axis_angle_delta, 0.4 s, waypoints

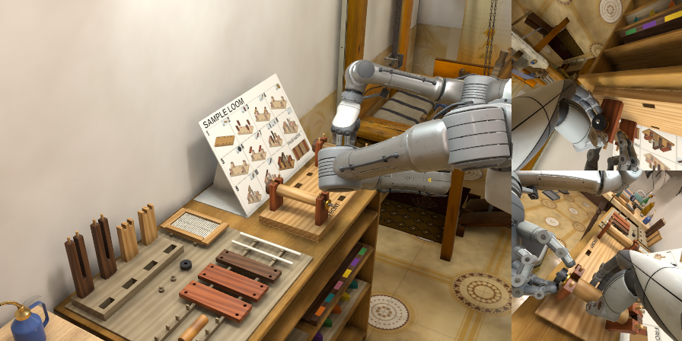R 663 -21 849, 3 -8 -100, -39 92 -9, 26, tips 15 26 134, 26 68 135, 7 68 135, -11 47 60. L 592 -56 841, 91 42 -2, -28 66 70, 37, tips 14 -23 134, 25 -77 135, 7 -76 135, -11 -44 67. Base. Camera -424 1068 1678, 71 -49 -51, -58 -82 -2

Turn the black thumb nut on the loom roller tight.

right position: 0.0 0.0 -0.1; rotation: 0.67 0.54 0.50 0.1; gripper: 1.1; thumb: -0.5 2.1 -0.5; index: -0.2 -1.2 -0.4; middle: 0.0 -0.8 -0.3; ring: 0.0 0.0 0.0
left position: -0.1 0.1 -0.1; rotation: -0.91 -0.42 0.01 47.8; gripper: 3.5; thumb: 0.0 -0.2 0.0; index: 0.0 0.1 0.1; middle: 0.0 0.0 0.0; ring: 0.0 0.0 0.4
base: 0.0 0.0 0.0
